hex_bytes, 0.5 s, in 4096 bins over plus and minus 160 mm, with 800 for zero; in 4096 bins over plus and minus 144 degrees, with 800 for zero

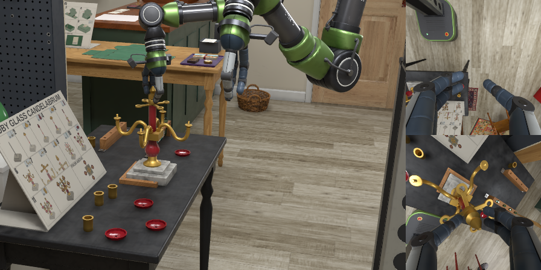R -137 474 1799, -10 95 31, -40 -32 86, 35, tips 0 -27 145, 12 25 146, -12 25 147. L 70 305 1211, -1 100 3, -29 3 -96, 34, tips 0 26 146, 12 -25 146, -12 -25 147. Base. Camera 1491, 1 32 95, 100 -3 0

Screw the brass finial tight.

7DF81D80A7F990F4D0B9A800800800800800800800800800800800800800800800BAA800800800800800800800800800800800800
